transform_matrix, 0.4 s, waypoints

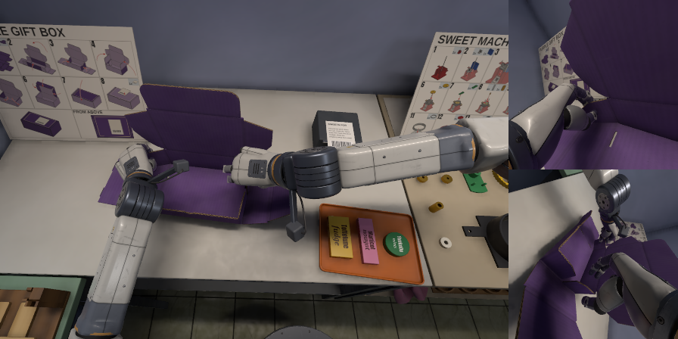R 580 26 110, 43 -15 -89, 40 92 4, 45, tips 15 16 124, 25 76 125, 6 76 125, -10 41 61, -22 40 55. L 736 250 42, 44 -14 -89, -86 -33 -38, 0, tips 15 -52 120, 24 -61 124, 6 -68 124, -10 -42 56, -22 -42 51. Camera 314 118 631, 47 -18 -87, -31 -95 3
right matrix: -0.809 0.400 0.430 0.580 0.372 0.916 -0.152 0.026 -0.455 0.038 -0.890 0.110; gripper: 0.045; thumb: 0.015 0.016 0.124; index: 0.025 0.076 0.125; middle: 0.006 0.076 0.125; ring: -0.010 0.041 0.061; little: -0.022 0.040 0.055
left matrix: 0.243 -0.863 0.443 0.736 -0.933 -0.333 -0.137 0.250 0.266 -0.379 -0.886 0.042; gripper: 0.000; thumb: 0.015 -0.052 0.120; index: 0.024 -0.061 0.124; middle: 0.006 -0.068 0.124; ring: -0.010 -0.042 0.056; little: -0.022 -0.042 0.051

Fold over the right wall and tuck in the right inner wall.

right matrix: -0.906 0.310 0.289 0.536 0.357 0.926 0.124 -0.044 -0.229 0.216 -0.949 0.160; gripper: 0.048; thumb: 0.015 0.015 0.125; index: 0.025 0.078 0.125; middle: 0.006 0.078 0.125; ring: -0.010 0.041 0.065; little: -0.021 0.039 0.059
left matrix: 0.244 -0.867 0.435 0.736 -0.933 -0.332 -0.137 0.249 0.263 -0.373 -0.890 0.035; thumb: 0.021 -0.073 0.108; index: 0.021 -0.048 0.119; middle: 0.005 -0.053 0.118; ring: -0.011 -0.042 0.056; little: -0.021 -0.041 0.052
